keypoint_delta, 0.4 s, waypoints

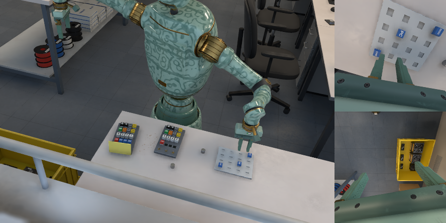R -474 763 1492, 0 100 0, -5 0 -100, 110. L 413 1016 969, 1 100 -7, -99 2 15, 27. Base. Camera 1817, 4 65 76, 100 -7 0

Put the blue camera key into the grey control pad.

R500500500500500499500501499 L536505497502500501499499490 B500500500
